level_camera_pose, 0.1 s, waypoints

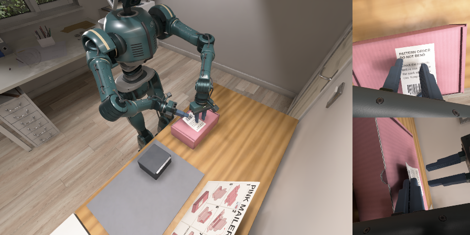R 47 704 616, 93 28 -23, 23 -95 -20, 0. L 117 680 571, 2 100 -7, -90 -2 -44, 30. Base. Camera 1621, -1 76 65, 100 1 0
R512676404593528477523405480000 L529670393502600493410498456030 B500500500

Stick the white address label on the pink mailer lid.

R512676404593528476523405480000 L528675390505600496409502459030
